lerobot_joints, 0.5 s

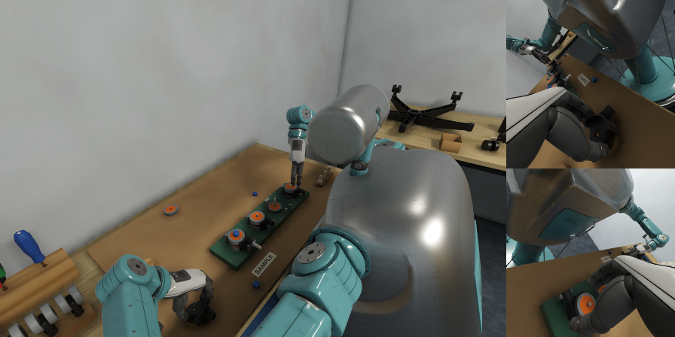R joints 89 53 -45 123 119 -92 -40, 421 -171 108, 0 0 -100, -38 92 0, 60, tips 15 9 125, 21 84 126, 4 84 125. L joints 74 93 -51 116 128 -80 -77, 410 354 40, 0 0 -100, 14 99 0, 41, tips 15 -17 125, 22 -73 126, 4 -72 126. Torso joints 73. Base. Camera 79 534 630, 52 -67 -53, -81 -59 -4
{"right_j1.pos": 89.1, "right_j2.pos": 53.0, "right_j3.pos": -45.0, "right_j4.pos": 122.7, "right_j5.pos": 118.6, "right_j6.pos": -92.0, "right_j7.pos": -40.4, "right_grip.pos": 63, "right_thumb_x.pos": 14.8, "right_thumb_y.pos": 8.7, "right_thumb_z.pos": 124.6, "right_index_x.pos": 21.1, "right_index_y.pos": 83.9, "right_index_z.pos": 125.7, "right_middle_x.pos": 3.8, "right_middle_y.pos": 84.0, "right_middle_z.pos": 125.2, "left_j1.pos": 74.1, "left_j2.pos": 92.6, "left_j3.pos": -51.2, "left_j4.pos": 116.2, "left_j5.pos": 127.6, "left_j6.pos": -80.2, "left_j7.pos": -77.4, "left_grip.pos": 43, "left_thumb_x.pos": 15.0, "left_thumb_y.pos": -16.7, "left_thumb_z.pos": 124.9, "left_index_x.pos": 21.5, "left_index_y.pos": -73.3, "left_index_z.pos": 126.1, "left_middle_x.pos": 3.8, "left_middle_y.pos": -71.6, "left_middle_z.pos": 125.7, "t1.pos": 72.8, "forward.pos": 0.0, "left.pos": 0.0, "turn_left.pos": 0.0}

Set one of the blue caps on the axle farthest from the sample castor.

{"right_j1.pos": 73.6, "right_j2.pos": 94.0, "right_j3.pos": -34.1, "right_j4.pos": 136.8, "right_j5.pos": 132.0, "right_j6.pos": -75.1, "right_j7.pos": -49.8, "right_grip.pos": 63, "right_thumb_x.pos": 14.9, "right_thumb_y.pos": 8.8, "right_thumb_z.pos": 124.6, "right_index_x.pos": 21.0, "right_index_y.pos": 84.2, "right_index_z.pos": 125.7, "right_middle_x.pos": 3.8, "right_middle_y.pos": 84.2, "right_middle_z.pos": 125.2, "left_j1.pos": 77.3, "left_j2.pos": 90.8, "left_j3.pos": -46.8, "left_j4.pos": 117.0, "left_j5.pos": 129.1, "left_j6.pos": -84.8, "left_j7.pos": -71.1, "left_grip.pos": 25, "left_thumb_x.pos": 16.0, "left_thumb_y.pos": -31.0, "left_thumb_z.pos": 122.4, "left_index_x.pos": 20.4, "left_index_y.pos": -62.2, "left_index_z.pos": 123.7, "left_middle_x.pos": 3.8, "left_middle_y.pos": -65.9, "left_middle_z.pos": 124.1, "t1.pos": 72.9, "forward.pos": 0.0, "left.pos": 0.0, "turn_left.pos": 0.0}
